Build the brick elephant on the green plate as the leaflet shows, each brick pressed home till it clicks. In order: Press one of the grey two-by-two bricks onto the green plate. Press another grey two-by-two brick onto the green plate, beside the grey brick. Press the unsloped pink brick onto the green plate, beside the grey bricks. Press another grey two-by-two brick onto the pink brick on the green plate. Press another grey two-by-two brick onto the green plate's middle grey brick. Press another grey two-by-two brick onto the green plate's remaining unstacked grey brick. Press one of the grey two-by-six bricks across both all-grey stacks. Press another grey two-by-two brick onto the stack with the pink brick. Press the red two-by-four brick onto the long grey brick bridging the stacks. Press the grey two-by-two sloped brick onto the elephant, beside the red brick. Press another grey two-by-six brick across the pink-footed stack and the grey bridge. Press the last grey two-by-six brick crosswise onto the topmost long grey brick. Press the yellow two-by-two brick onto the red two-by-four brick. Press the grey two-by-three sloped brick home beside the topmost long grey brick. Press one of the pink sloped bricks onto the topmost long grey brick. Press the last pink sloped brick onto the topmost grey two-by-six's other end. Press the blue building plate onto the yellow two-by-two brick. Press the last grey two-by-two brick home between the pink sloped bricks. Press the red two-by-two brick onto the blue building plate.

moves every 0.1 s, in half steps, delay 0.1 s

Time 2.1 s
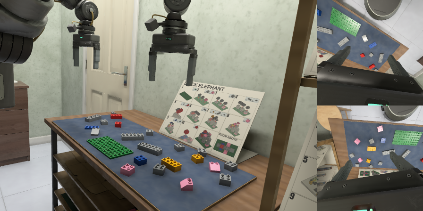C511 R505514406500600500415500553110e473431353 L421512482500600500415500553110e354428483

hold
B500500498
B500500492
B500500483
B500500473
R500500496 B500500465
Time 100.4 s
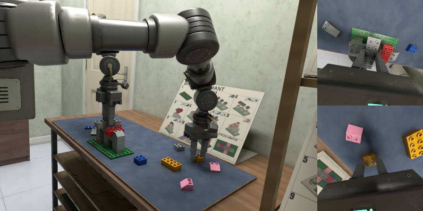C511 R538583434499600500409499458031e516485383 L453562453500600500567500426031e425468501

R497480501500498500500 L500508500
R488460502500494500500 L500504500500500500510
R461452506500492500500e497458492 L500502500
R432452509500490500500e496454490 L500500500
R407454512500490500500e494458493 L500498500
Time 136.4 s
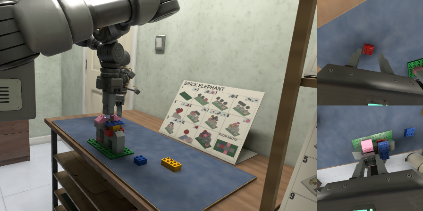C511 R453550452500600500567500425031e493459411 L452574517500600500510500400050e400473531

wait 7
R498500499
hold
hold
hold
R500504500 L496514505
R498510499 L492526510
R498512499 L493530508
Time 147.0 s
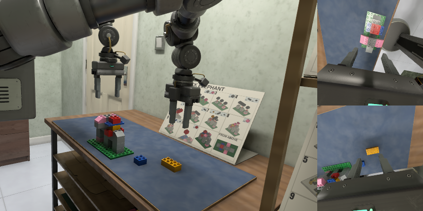C511 R517550424499600500567501425050e513459366 L449535458501600500426501433070e410441501

L454472557
L468490541
L484506524
L494508510
hold
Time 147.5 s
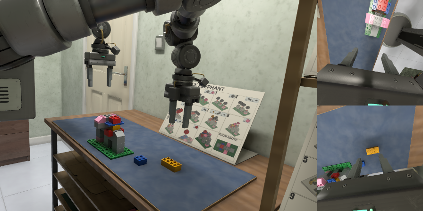C511 R516550424500600500567500425050e513459366 L439529471501600500426500433070e396436512

hold
hold
hold
hold
hold
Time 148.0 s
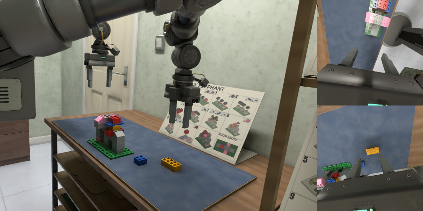C511 R517550424500600500567500425050e513459366 L439530471500600500426500433070e396437512

hold
hold
hold
hold
hold
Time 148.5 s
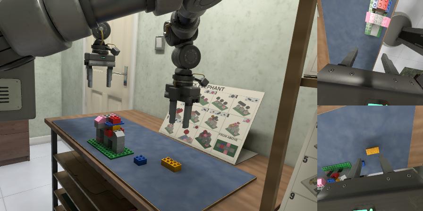C511 R517550424499600500567500425050e513459366 L439530471500600500426500433070e396437512

done
